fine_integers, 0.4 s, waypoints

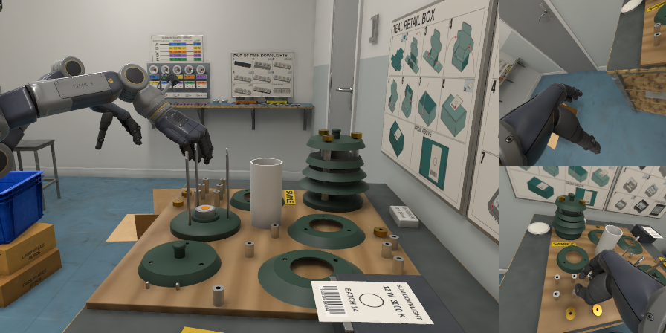R 522 -45 115, 39 14 -91, 36 -93 1, 3, tips 16 34 123, 16 60 124, 7 43 73, -10 40 65, -22 39 59. L 435 275 118, 0 0 -100, -100 0 0, 96, tips 15 12 123, 21 -106 124, 4 -106 125, -13 -107 122, -28 -104 102. Base. Camera 67 -813 321, 60 76 -25, 79 -62 0
52203,-4533,11476,-29574,-5466,-6362,251,1557,3405,12274,1605,5991,12393,658,4321,7321,-990,4025,6476,-2156,3903,5854,43494,27475,11830,22202,-22203,-15,9600,1501,1198,12309,2112,-10566,12423,400,-10620,12530,-1257,-10690,12154,-2817,-10437,10222,0,0,0

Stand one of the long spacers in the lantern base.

52160,-4503,6769,-29514,-5484,-6366,1508,1494,2537,12453,1462,6793,12551,654,4325,7445,-992,4035,6598,-2112,3901,5868,43496,27461,11833,22209,-22212,-16,9600,1501,1198,12309,2112,-10566,12423,400,-10620,12530,-1257,-10690,12154,-2817,-10436,10223,-6,-4,-1
